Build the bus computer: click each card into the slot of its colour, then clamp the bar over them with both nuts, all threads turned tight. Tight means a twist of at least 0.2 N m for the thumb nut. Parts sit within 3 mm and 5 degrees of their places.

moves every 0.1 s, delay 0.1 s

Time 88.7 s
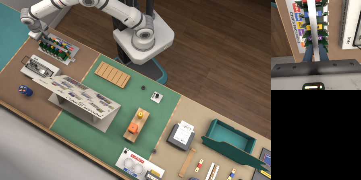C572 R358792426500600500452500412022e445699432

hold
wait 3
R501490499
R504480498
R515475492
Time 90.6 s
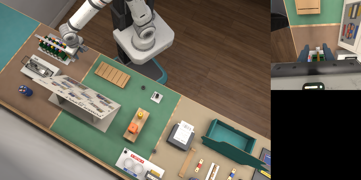C572 R420783394499600500456500410039e492675428

R565499466499498499500
R564500466499498499500
R564500467500498499500
R565500467500498499500
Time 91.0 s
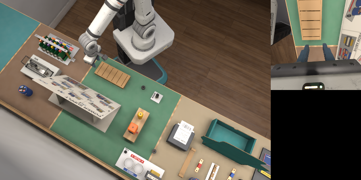C572 R445783381499600500458500409039e505673431

R566499467500497499500
R566499467
R566500468499498499500
R566500470499498499500
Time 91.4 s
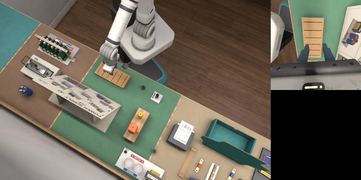C572 R471783369499600501461500408039e511672435

R566499472
R561500478500499498500
R554503484500499498500
R544514492
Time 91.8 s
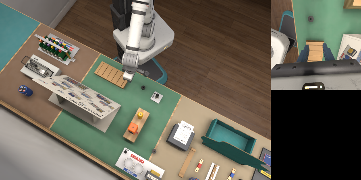C572 R496783358499600500463500407039e512672434

R535528496
R522541497
R510547498
R503543499
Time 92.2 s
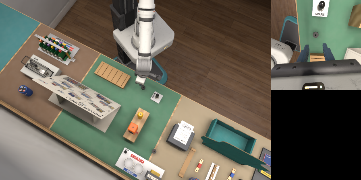C572 R511793356500600500464500407039e513673426

R501533500
R500518500
hold
hold
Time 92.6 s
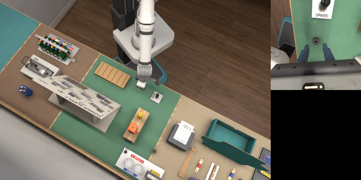C572 R512807356500600500464500407039e513675414

hold
hold
R501508499
R502517499500500501500
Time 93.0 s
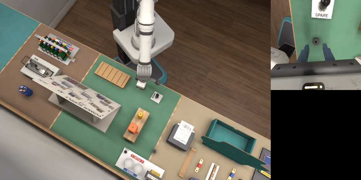C572 R511807356500600500464500407039e513675414

R502524499
R501524499
R500519500
R499514500
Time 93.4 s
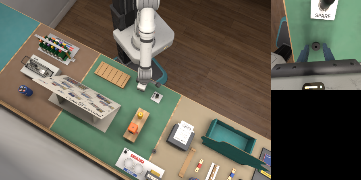C572 R512816356500600500464500407039e513678406

R500507500
hold
R500502500500500500461
hold
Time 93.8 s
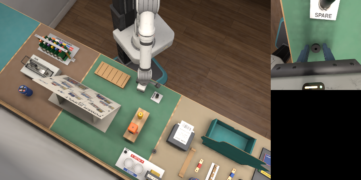C572 R512818356500600500464500407039e513679403

hold
R500502499
hold
hold
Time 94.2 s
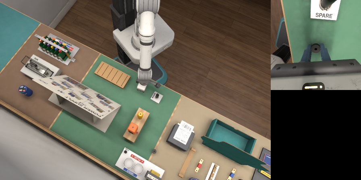C572 R512818356500600501464500407024e513679403

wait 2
R500490499
R500476499
R500457500
R500443501
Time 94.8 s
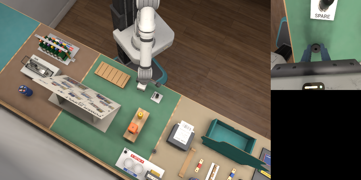C572 R512812356500600500464500407024e513677407

R499435500
R497433500
R489438500500499500500
R479447501
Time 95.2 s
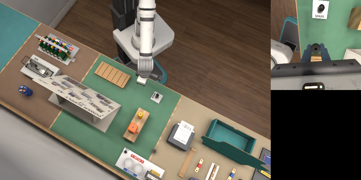C572 R511786355499600500464499407024e513673428

R464466503500499500500
R451484507501498500500
R440497514501496500500
R433500522500494501500
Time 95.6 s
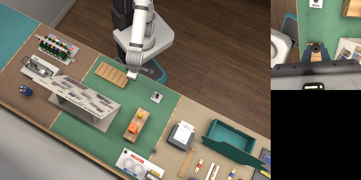C572 R496774357500600500466500406024e513672438

R430501528500493501500
R430500531500492502500
R431501532500492502500
R431501533500492502500
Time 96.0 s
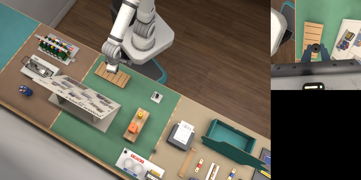C572 R469774368501600499475500403024e513672438

R431501534501493501500
R431501534501493501500
R432501534501493501500
R432501535501492501500
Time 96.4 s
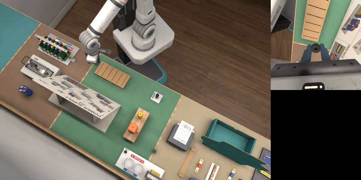C572 R443774381501600499485499401024e508673434

R432501535501492501500
R432501535500493501500
R432502535500493501500
R433503534501494501500
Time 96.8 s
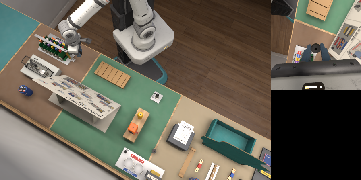C572 R416774395501600499495499400024e495674429

R439510531501496501500
R448518527
R466525518
R483527509
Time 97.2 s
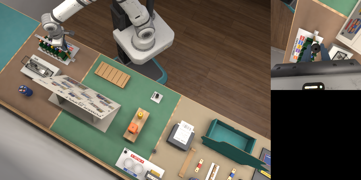C572 R394779407501600499499499400024e477680428

R496518502
R500508500
hold
R500500500
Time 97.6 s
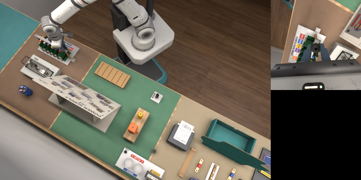C572 R392785408500600500500500400024e471682428

hold
hold
hold
R499501500
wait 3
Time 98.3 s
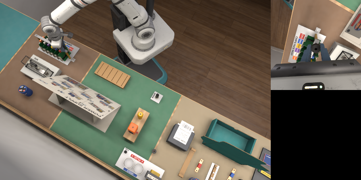C572 R391785408500600500500500400024e471682428

R500505500
R500510500
R500513500
R500512499
hold
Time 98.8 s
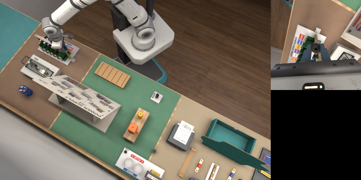C572 R391788408500600500500500400024e470683427

R500509500
hold
hold
R500503500
R500498500
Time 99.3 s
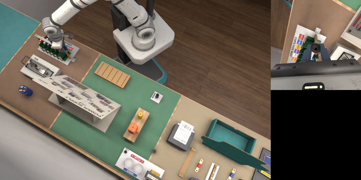C572 R391788408500600499500499400024e469683427

R500496499
hold
R500498500
R500499500
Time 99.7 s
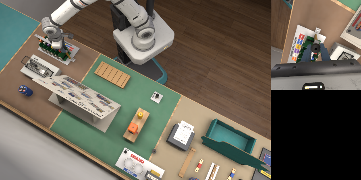C572 R391787408500600500500500400024e470683427

hold
hold
hold
R499503500
R499506500
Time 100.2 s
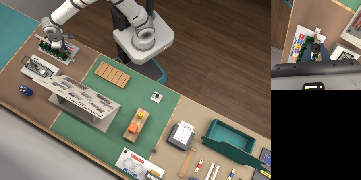C572 R391787408500600500500500400024e470683427

R499509500
R500508500
R500508500
hold
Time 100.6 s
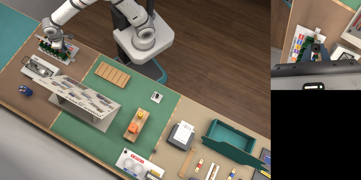C572 R391788408500600499500499400024e469683427

hold
R499502501500524501505
R499502501500549500500
R498502501500564500500
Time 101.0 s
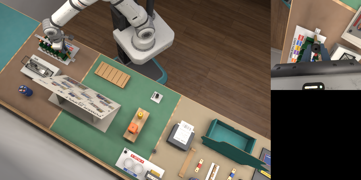C572 R391790407500600499490499400024e469683427

R498502501500566499500
R498502500500566500500
R498502500500566500500
R498502500500566500500
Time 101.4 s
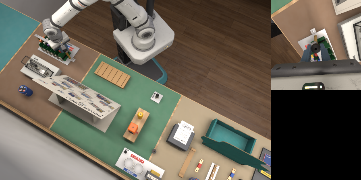C572 R391790408500600500417500444025e469683427

R498502500500566500500
R497502500500566500500
R497502500499566500500
R497502501499566500500
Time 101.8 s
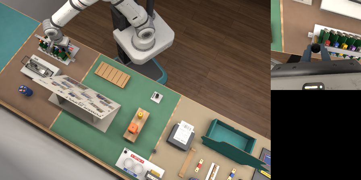C572 R391790408500600501405500530025e469683427

R497502501499566500500
R497502501499566500500
R497502501499566500500
R496502501499566499500
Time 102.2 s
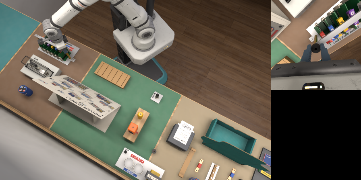C572 R391790408500600501464500593025e469683427

R497502502499566499500
R497502502500566500500
R497502502500566501500
R497502502500566500500
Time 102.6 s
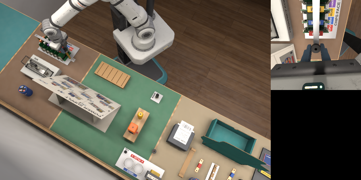C572 R391790407501600500551499586025e468684427

R497502502500567500500
R497502502500566500500
R498502502500566500500
R498502502500566500500
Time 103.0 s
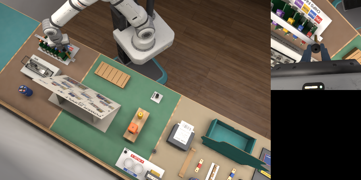C572 R391790408501600500599499513024e468684427

R498502501500566500500
R498502501500566500500
R498502501500562500500
R498502501500541500500
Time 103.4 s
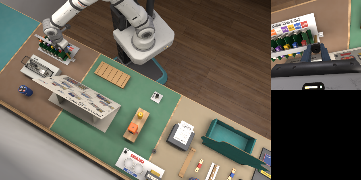C572 R391790408500600499572499431024e469683427

R498502501500518500500
hold
hold
R498502501500475500510
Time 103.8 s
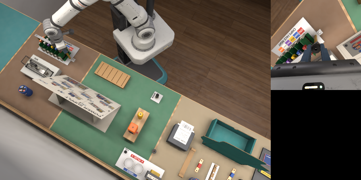C572 R391790408500600500543500410024e469683427

R498502501500450500507
R498502501500436500500
R499501501501435501500
R500499500500435501500
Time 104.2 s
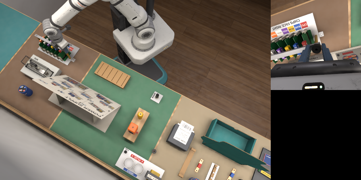C572 R391790408500600499583499444034e468684427

R500498499500434501500
R500498500500434500500
R500498500501435500500
R500498500501435501500
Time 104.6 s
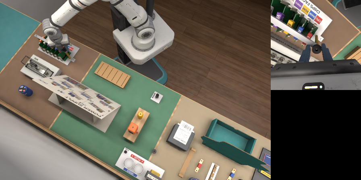C572 R391790408500600499595500531031e468684427

R500499500500435501500
R500499500500435500500
R500499500501435500500
R500500500501434500500
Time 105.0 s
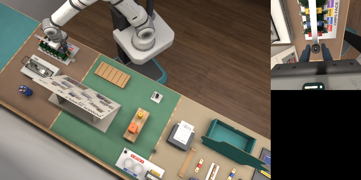C572 R391789408500600500536500593031e468683427

R501500500500434501500
R500500500500435500500
R500500500500435501500
R500500500501435501500
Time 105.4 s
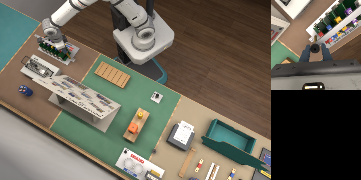C572 R391789408500600500449500586031e469683427

R500500500501435501500
R500500500501435500500
R500500499500435500500
R500500500500435500500
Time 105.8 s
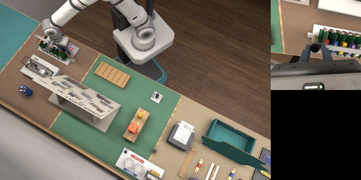C572 R391790408500600501401500514031e469683427

R500499500500435501500
R500500500501434501500
R500500500500434501500
R500500500500435500500
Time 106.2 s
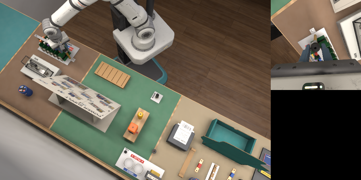C572 R391789408500600500428500431031e469683427

R500500500500444500489
R500500500500485500500
R500500500500530500500
R500500501500559500500
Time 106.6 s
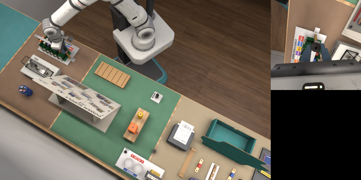C572 R391789408500600500485500401025e469683427

R500500501500565500500
R500500500500566499494
R500500499500565499500
R499500499499565500500
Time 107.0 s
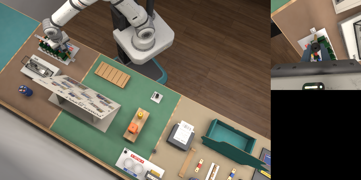C572 R391790408500600500417500445025e469683427

R499500499499565500500
R498500499499566500500
R498500499499566500500
R497500499499566500500
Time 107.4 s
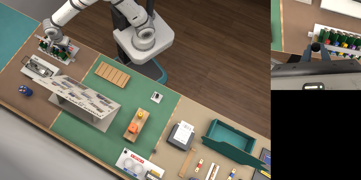C572 R391790408500600501405500531025e469683427

R496500499499565500500
R496500499499565500500
R496500500499565500500
R495500500499566500500
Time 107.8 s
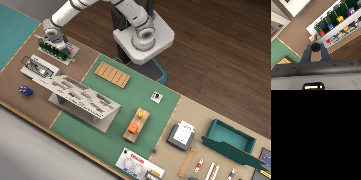C572 R392790408501600501465499594025e469683427

R495500501499566500500
R495500502499566501500
R495500502500565501500
R495500503500565501500
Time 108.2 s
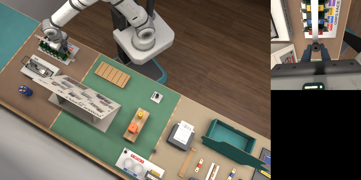C572 R392790407502600500552499586025e468684427

R496500503500565501500
R496500504500566500500
R497500504500566500500
R497500504501565500500
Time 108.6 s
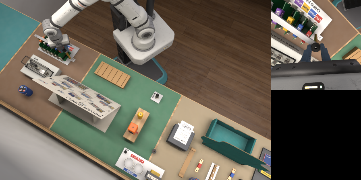C572 R391790407501600499599499513025e468683427

R498500504501565499500
R499500504500565499500
R499500504500561499500
R500500503500540499500
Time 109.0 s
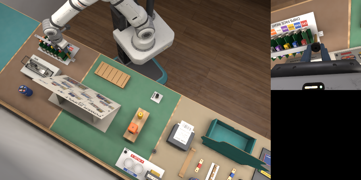C572 R391790407500600499572500430025e469683427

R500500503500517499500
hold
hold
R500500502501475500510
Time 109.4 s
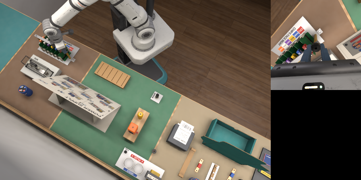C572 R391790407500600499543500410025e469683427

R500500502501450500506
R500500503501435500500
R500500502500434500500
R500500500500434501500
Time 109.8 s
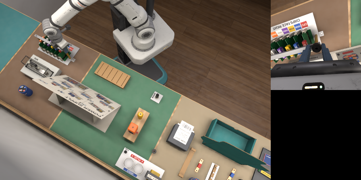C572 R391790408500600500583500444031e468683427

R500500500500435501500
R500500500501435501500
R500500500501435500500
R500500500501434500500
